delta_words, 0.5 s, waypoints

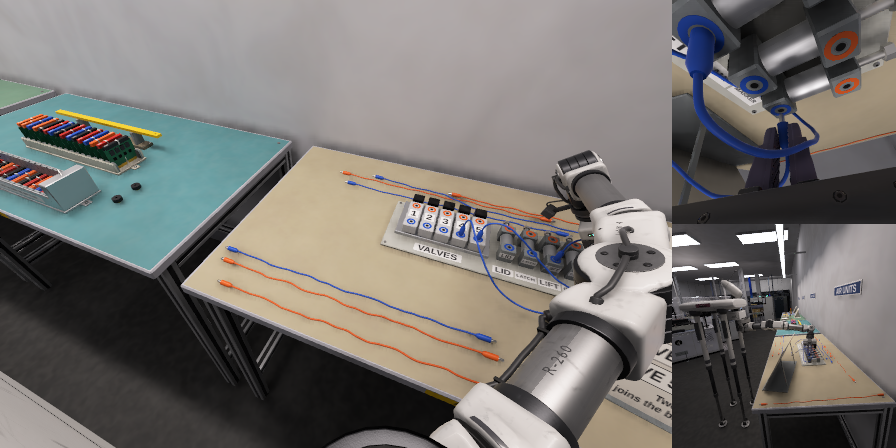R 598 507 421, 51 77 -39, 61 0 79, 10. Base. Camera 592, 0 69 73, 100 0 0

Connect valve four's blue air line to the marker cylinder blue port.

R down 18 tipaway 0 close 10 B500500500
